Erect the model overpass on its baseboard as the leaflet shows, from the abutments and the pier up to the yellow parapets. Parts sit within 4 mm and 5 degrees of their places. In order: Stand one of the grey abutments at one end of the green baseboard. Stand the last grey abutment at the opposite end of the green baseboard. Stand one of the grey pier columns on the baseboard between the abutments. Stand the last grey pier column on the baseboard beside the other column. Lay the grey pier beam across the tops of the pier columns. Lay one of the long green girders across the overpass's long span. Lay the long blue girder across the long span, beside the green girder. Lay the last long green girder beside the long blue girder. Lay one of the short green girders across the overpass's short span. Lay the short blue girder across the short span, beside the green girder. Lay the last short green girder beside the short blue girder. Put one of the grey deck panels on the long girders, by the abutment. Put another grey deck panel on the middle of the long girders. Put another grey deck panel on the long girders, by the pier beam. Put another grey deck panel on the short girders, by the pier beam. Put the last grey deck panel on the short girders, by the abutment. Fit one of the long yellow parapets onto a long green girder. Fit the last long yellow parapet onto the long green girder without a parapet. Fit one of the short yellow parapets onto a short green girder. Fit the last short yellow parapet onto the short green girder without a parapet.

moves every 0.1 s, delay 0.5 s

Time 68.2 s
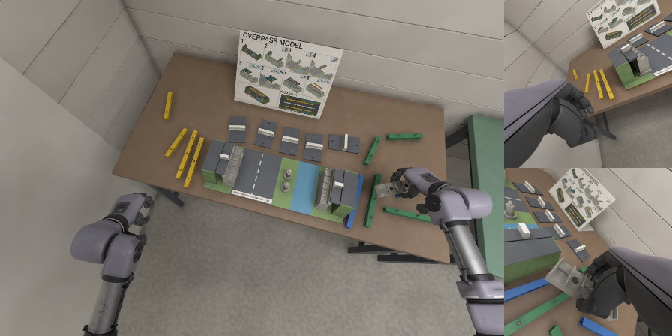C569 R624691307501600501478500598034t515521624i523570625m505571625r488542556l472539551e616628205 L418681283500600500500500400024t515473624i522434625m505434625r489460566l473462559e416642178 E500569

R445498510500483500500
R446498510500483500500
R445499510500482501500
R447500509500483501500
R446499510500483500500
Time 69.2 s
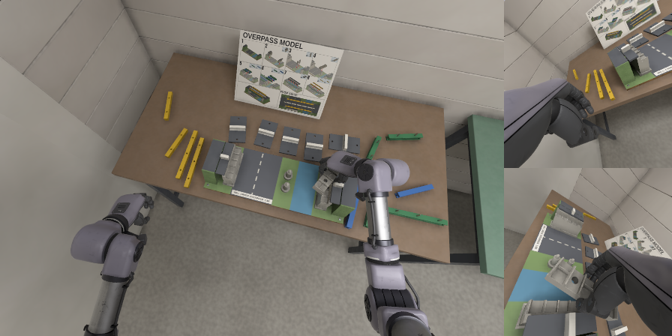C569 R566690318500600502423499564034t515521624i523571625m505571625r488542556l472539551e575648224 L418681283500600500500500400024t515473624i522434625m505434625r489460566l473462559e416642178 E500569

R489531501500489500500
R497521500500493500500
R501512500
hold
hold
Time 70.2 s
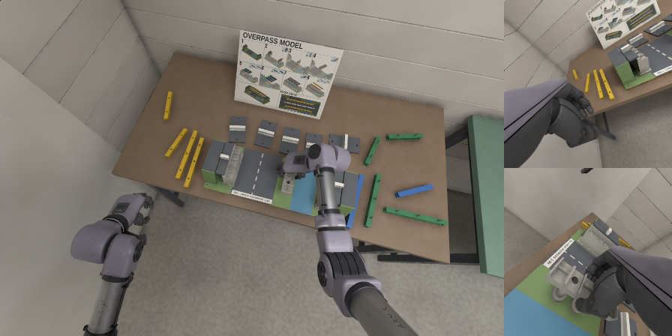C569 R536707323499600502403499525034t515521624i523571625m505571625r488542556l472539551e552644241 L418681283500600500500500400024t515473624i522434625m505434625r489460566l473462559e416642178 E500569

R500508502
R500509501
R500508500
R500508500
R500508500
hold
R500501500
hold
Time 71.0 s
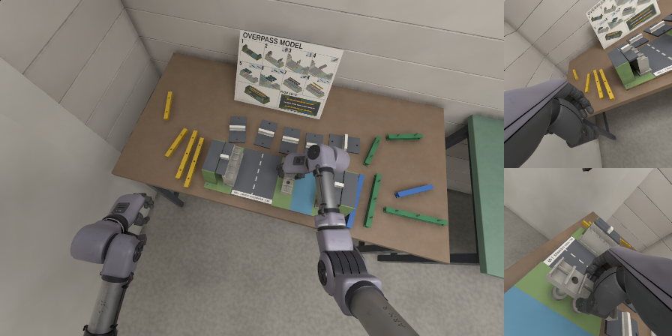C569 R536710323500600502403499524034t515521624i523571625m505571625r488542556l472539551e552644242 L418681283500600500500500400024t515473624i522434625m505434625r489460566l473462559e416642178 E500569

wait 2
R500501500t501511498i500495499m500494498
R500502500t501500500i500499500m500499500
R500502500t500499500i500501500m500501500
hold
Rt499500500i500501500m500501500
Ri500501500m500501500
R500499500t500496500i501506500m500506500
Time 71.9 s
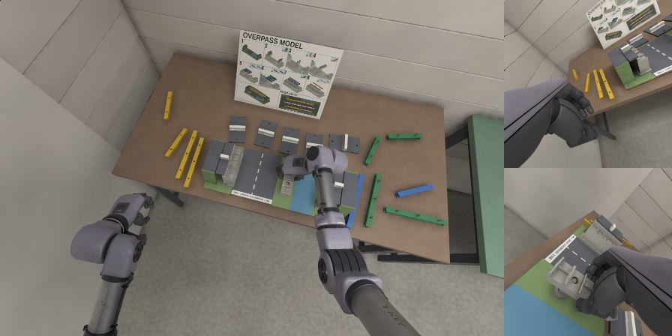C569 R536713323499600503403499524035t515521624i523571625m505571625r488542556l472539551e552643243 L418681283500600500500500400024t515473624i522434625m505434625r489460566l473462559e416642178 E500569

R500497500t500492500i501508500m500509500r500499505l500499504
R500488500t500493500m500507500r500498506
R501477500500502501500t500497500r500498508l500499505
R505464498500507501500t500501500l500499505
R512455496500513500500r500500504
R526459492499516500500l500500503
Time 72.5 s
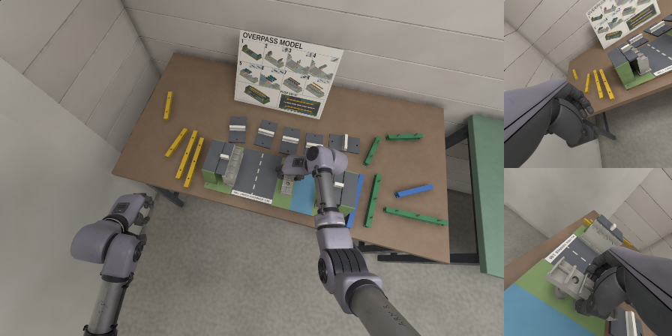C569 R537713323500600503403499524040t515518624i523574625m505574626r488542556l472539551e552643243 L418681283500600500500500400024t515473624i522434625m505434625r489460566l473462559e416642178 E500569

R540468489499517500500
R550484487499517500500
R554495485499517500500
R555502484499517501500
R555505485500516501500
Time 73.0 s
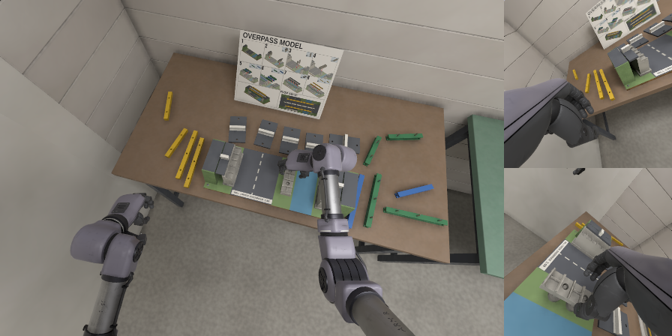C569 R538701323499600503405498531053t515513624i524580625m505580626r489540564l473538557e553646237 L418681283500600500500500400024t515473624i522434625m505434625r489460566l473462559e416642178 E500569

R556506485500516500500
R555505485500517500500
R554504485500517500500
R555505484500516500500
R555505484500516500500
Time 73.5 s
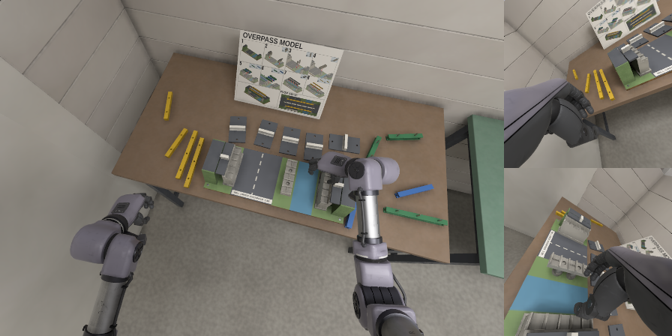C569 R564690315500600502421499561052t515513624i524580625m505581626r489540566l473538559e575648223 L418681283500600500500500400024t515473624i522434625m505434625r489460566l473462559e415642178 E500569

R555505484500517500500
R555505485500517500500
R554505485500517500500
R553505485500516500500
R554505484500516500500
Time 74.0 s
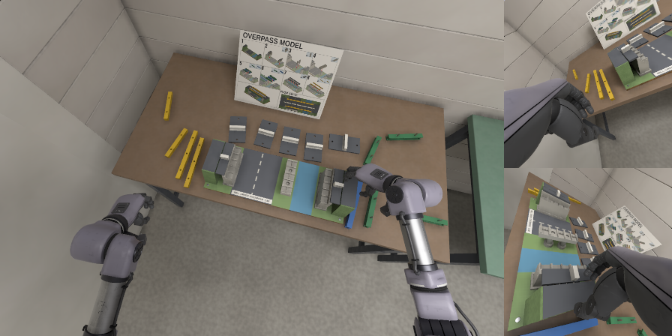C569 R591692308500600502441499580052t515513624i524580625m505581626r489540566l473538559e601639208 L418681283500600500500500400024t515473624i522434625m505434625r489460566l473462559e415642178 E500569

R555505485500516500500
R554506485499517500500
R554509485499517500500
R552515485500517500500
R545526488500517499500
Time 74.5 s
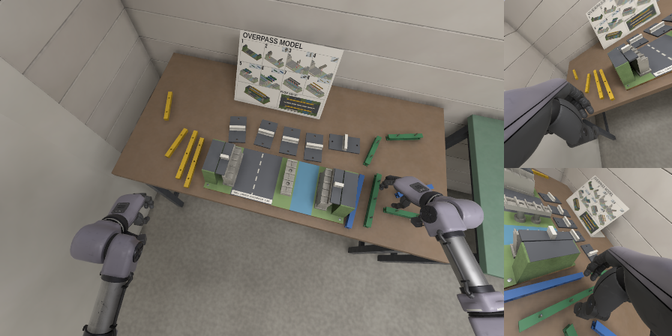C569 R623695299500600501471499596052t515513624i524580625m505581626r489540566l473538559e619625199 L418681283500600500500500400024t515473624i522434625m505434625r489460566l473462559e416642178 E500569

R534536491500516499500
R518538495500513499500
R506533498500510499500
R499520500500505499500
hold
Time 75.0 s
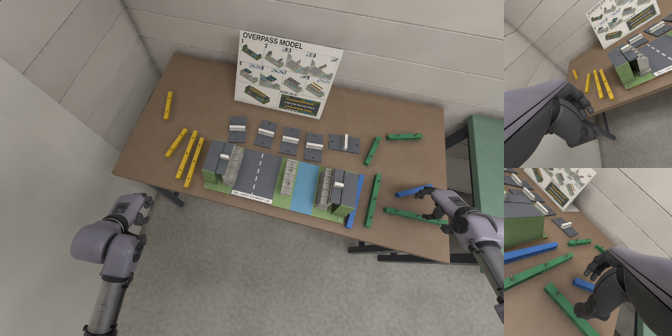C569 R652700291499600500502500600052t515513624i524580625m505581626r489540566l473538559e625617198 L418681283500600500500500400024t515473624i522434625m505434625r489460566l473462559e416642178 E500569

hold
R500500501499500500500
hold
R500500500500500500500
hold
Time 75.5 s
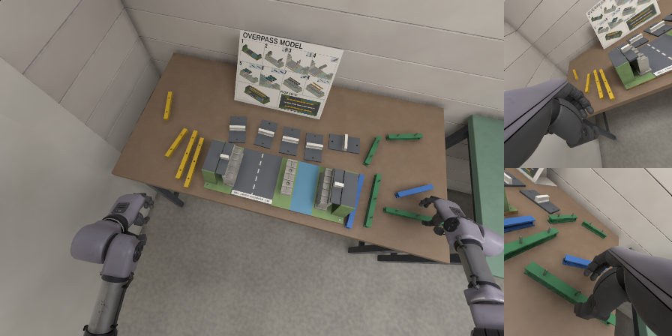C569 R662716288499600501523499597052t515513624i524580625m505581626r489540566l473538559e617627207 L418681283500600500500500400024t515473624i522434625m505434625r489460566l473462559e416642178 E500569

R500500500
hold
hold
R500509499t500504500i500496500m500496500
R500518499t500505500i500495500m500494500
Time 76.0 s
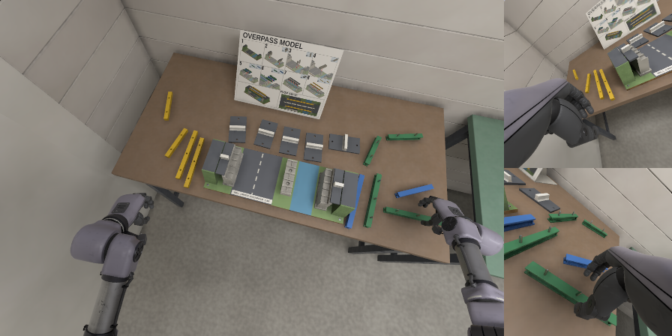C569 R662716288499600500523500597052t515513624i524580625m505581626r489540566l473538559e616628207 L418681283500600500500500400024t515473624i522434625m505434625r489460566l473462559e416642178 E500569

R499522500
R500520500500500499500t500504500i500495500m500494500
R500514500t500504500i500495500m500494500
R500509500t500504500i500495500m500494500
R500506500t500504500i500495500m500494500
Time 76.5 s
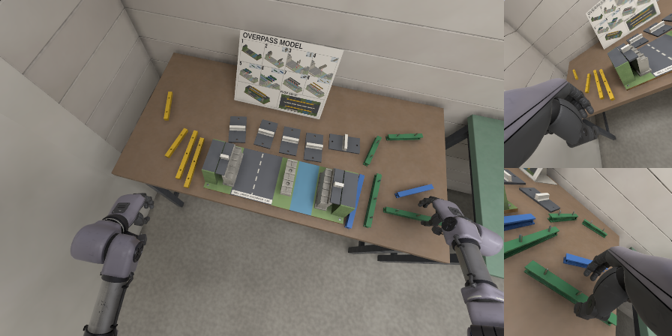C569 R662717288499600500523500597051t515514624i523580625m505580626r489540566l473538559e615628208 L418681283500600500500500400024t515473624i522434625m505434625r489460566l473462559e416642178 E500569

R500506500t500504500i500495500m500494500
Rt500504500i500495500m500494500
Rt500505500i499495500m500494500
R500500500t500505500i499495500m500494500
Rt500505500i499495500m500494500
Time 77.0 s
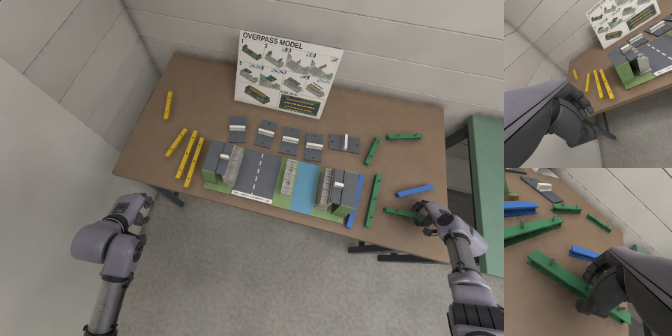C569 R662726288500600500523500597035t515521624i523572625m505570626r489540566l473538559e611631217 L418681283500600500500500400024t515473624i522434625m505434625r489460566l473462559e416642178 E500569

Rt500505500i499494500m500494500
Rt500505500i499494500m500494499
Rt500505500i499494500m500493499
Rt500500499i499494500m500499499
R500499500t501507498i500497499m500496498
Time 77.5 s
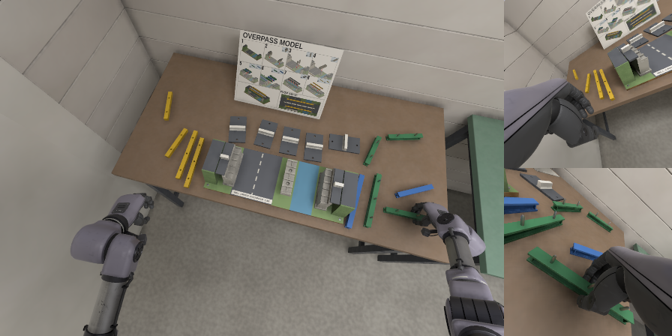C569 R662728288500600500523500597022t515526625i522565625m505562626r489540566l473538559e611631219 L418681283500600500500500400024t515473624i522434625m505434625r489460566l473462559e416642178 E500569

R501497500t501516495i500494497m500493496r500500498l500500498
R501487500t502524492i499492495m500490495r500500497
R501476500t502523492i499490495m500489494l500500497
R498463499t503521493i499489496r500500497
R493453502501500500500t503519493r500500497l500500498
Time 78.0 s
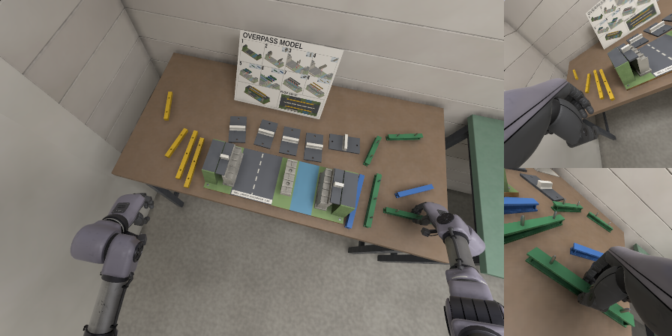C569 R662728288500600500523500597012t515530625i521557626m505556627r489540566l473538559e611631219 L418681283500600500500500400024t515473624i522434625m505434625r489460566l473462559e416642178 E500569

R483451505502500500500l500500498
R473457507502501500500r500500497l500500498
R462466510
R456475512502500501500r500501497l500501498
R451483513502500501500
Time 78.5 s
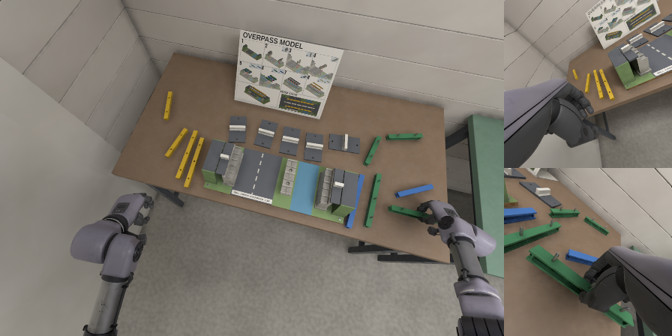C569 R662718288500600500523500597008t514534624i521557625m505556626r489540563l473538557e615629208 L418681283500600500500500400024t515473624i522434625m505434625r489460566l473462559e416642178 E500569

R448488514502500500500
R448491514m500488494r500501499l500501498
R450492514501500500500
R450492514502500500500
R449492514
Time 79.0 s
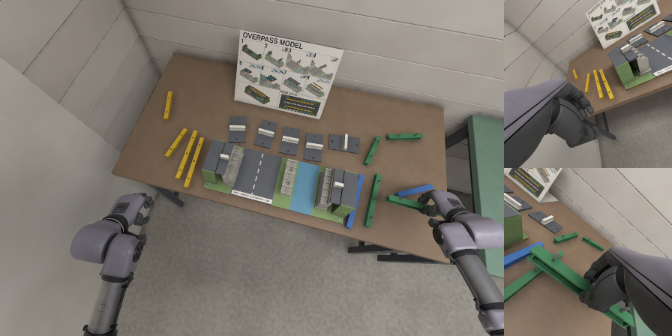C569 R646697292501600503524497597007t515534623i521557625m505556626r488541558l473538554e621621193 L418681283500600500500500400024t515473624i522434625m505434625r489460566l473462559e416642178 E500569

R448492514501500500500
R448492515501500500500
R449493515501501500500
R448493515502501500500
R448494514
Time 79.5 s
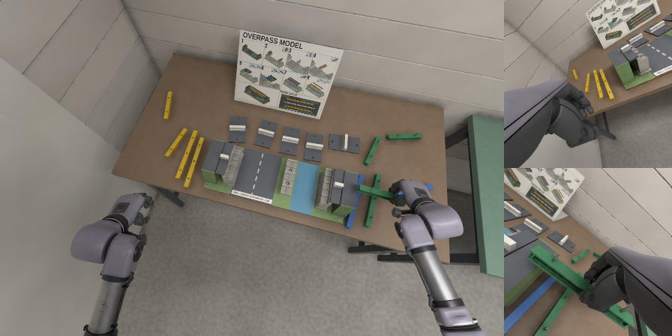C569 R618692300502600506525494597008t515534623i521557625m505556626r488542557l472540551e606635192 L418681283500600500500500400024t515473624i522434625m505434625r489460566l473462559e416642178 E500569

R450497513501500500500
R462504511
R476510507501500500500
R489509503
hold
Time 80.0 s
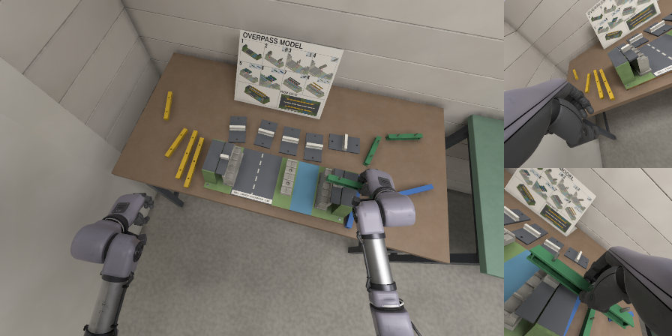C569 R591688307502600509526491596008t515534623i521557625m505556626r488542557l472540551e575649199 L418681283500600500500500400024t515473624i522434625m505434625r489460566l473462559e416642178 E500569

R500500500
hold
hold
hold
B501500500
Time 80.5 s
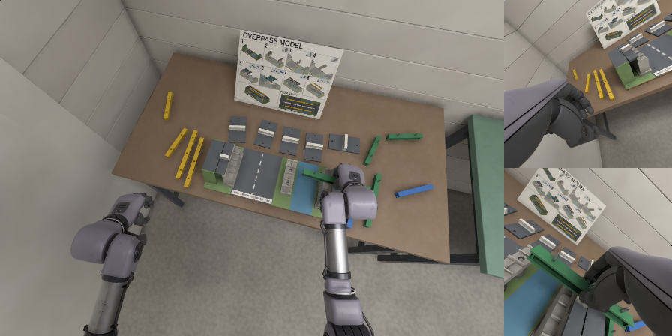C569 R573690312503599510526490596008t515534623i521557625m505556626r488542557l472540551e553652204 L418681283500600500500500400024t515473624i522434625m505434625r489460566l473462559e416642178 E500569

B503505500
B508515500
B514527500
B519537500
B523546500
B527552500
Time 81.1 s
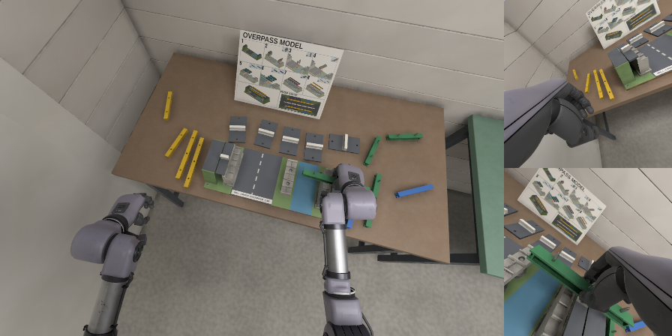C569 R573690312503599510526490596008t515534623i521557625m505556626r488542557l472540551e553652204 L418681283500600500500500400024t515473624i522434625m505434625r489460566l473462559e416642178 E500569

Rt502518494i499488495r500501499l500501499 B529556500
B529557500
B530559500
B528555500
B525549500
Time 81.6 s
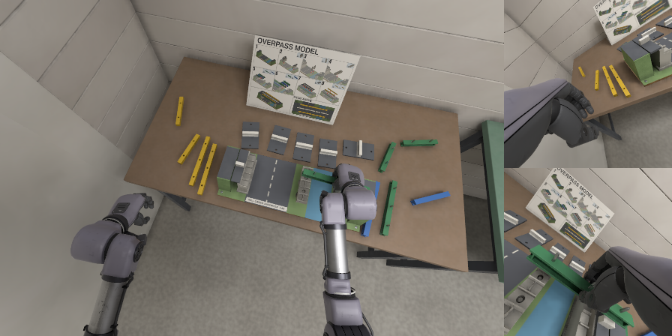C569 R571691314502599510525490596008t515534623i521557625m505556626r488542557l472540551e554653204 L416683284500600500500500400024t515473624i522434625m505434625r489460566l473462559e417643178 E500569

B522543500
B518535500
B513525500
B507514500
hold
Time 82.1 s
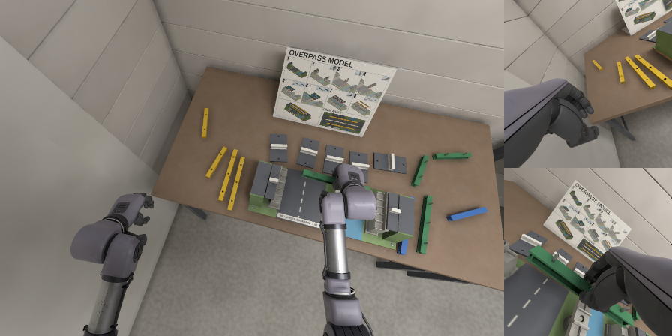C569 R569690317502599510527489596007t514534624i521557625m505556626r488543556l472540550e551651208 L414681290500600500499500400024t515473624i522434625m505434625r489460566l473462559e413642183 E500569

hold
hold
hold
hold
hold
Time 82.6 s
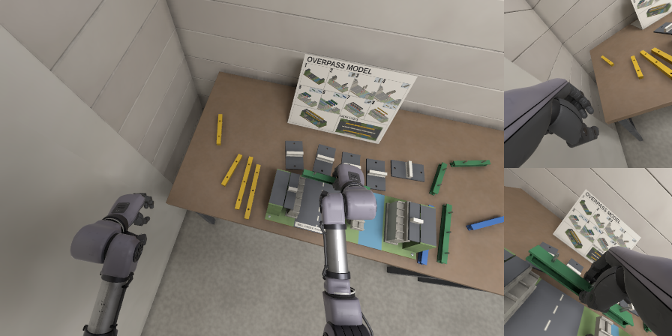C569 R571690314502599510526489596007t514534624i521557625m505556626r488543556l472540550e552652206 L416681285500600500500500400024t515473624i522434625m505434625r489460566l473462559e414642179 E500569

R501511500501499498500
R501522500502498497500
R501525500502498497500
R502519500502499497500
R501511500501499498500
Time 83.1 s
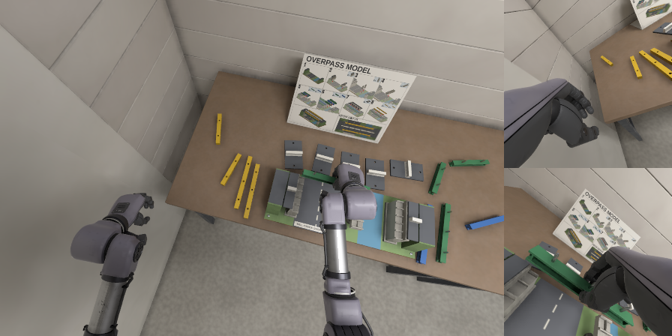C568 R573690313503599510526489596007t514534624i521557625m505556626r488543556l472540550e552651206 L418681285500600500499500400024t515473624i522434625m505434625r489460566l473462559e415642180 E500569

hold
R500500500
hold
Rt504518494m500487493
hold
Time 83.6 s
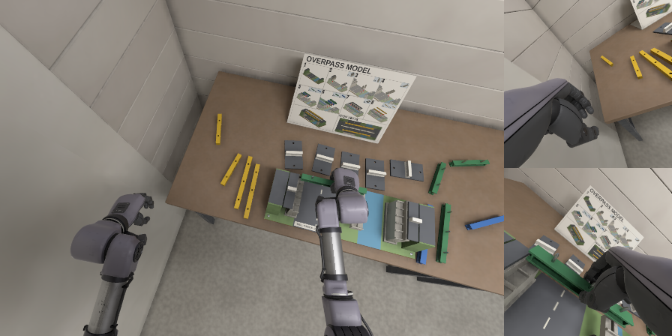C568 R574699314507599513523486596007t514534624i521557625m505556626r488543556l472540550e552651204 L418681285500600500499500400024t515473624i522434625m505434625r489460566l473462559e415642180 E500569

hold
R500505500500501500500
R499509501499502500500t501518494m500491495
R499510501
R499508501
R500508500
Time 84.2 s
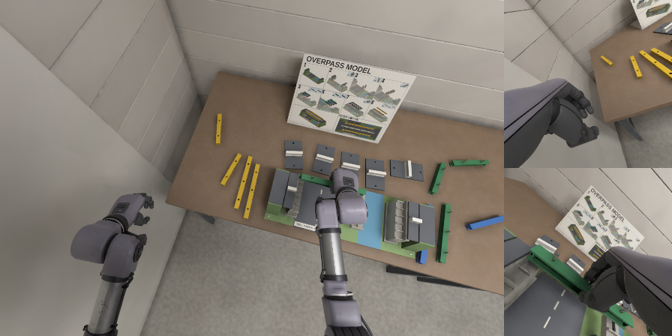C568 R573700314507599513523486596007t515534624i521557625m505555625r488543556l472540550e552651204 L418681285500600500499500400024t515473624i522434625m505434625r489460566l473462559e415642180 E500569

R499508500
R499508500
R499508500
hold
hold
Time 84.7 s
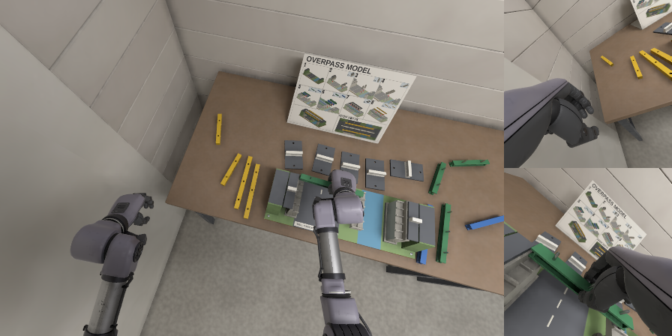C568 R573704314507599512524486596006t516534624i521556625m505554624r488543556l472540550e552651205 L418681285500600500499500400024t515473624i522434625m505434625r489460566l473462559e415642180 E500569

hold
R500507498
hold
hold
hold
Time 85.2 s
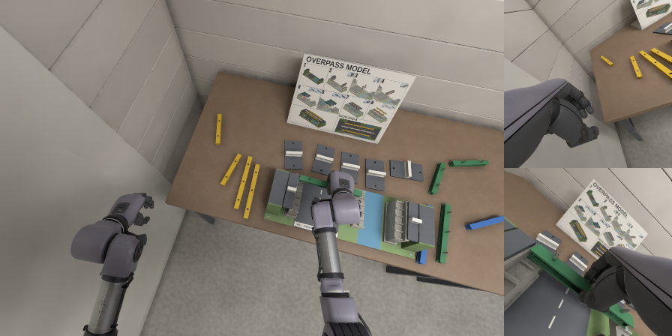C569 R572707315508599513524486596006t515534623i521556625m505554624r488543556l472540550e551652206 L417682285500600500500500400024t515473624i522434625m505434625r489460566l473462559e414642179 E500569

R499500496i499489496m500491497
R499493497
R500487499
R500484501
R500490500
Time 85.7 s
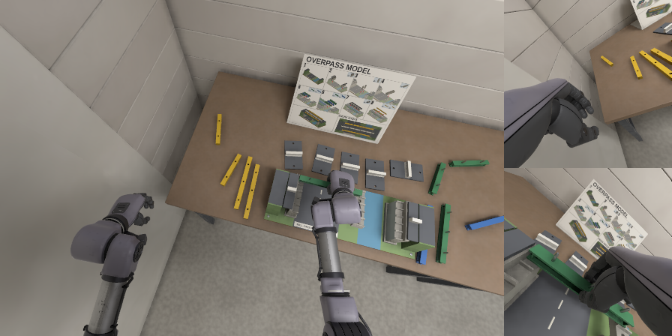C569 R572707315508599513524486596006t515534623i521556625m505554624r488543556l472540550e551652206 L417682285500600500500500400024t515473624i522434625m505434625r489460566l473462559e414642179 E500569

hold
hold
hold
hold
R502501500498499501500
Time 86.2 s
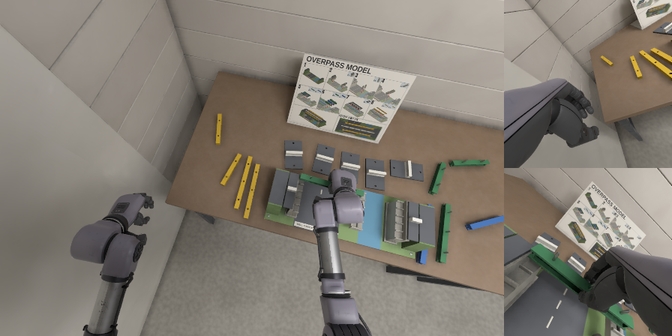C568 R573701314507599512525486596006t515533624i521556625m505553624r488543556l472540550e551651205 L418681285500600500499500400024t515473624i522434625m505434625r489460566l473462559e414642180 E500569

R503503500496497501500t501519494i499488495m500493497
R502504501496497501500
R500506501497498501500
R499507500
R499507500
R499507500
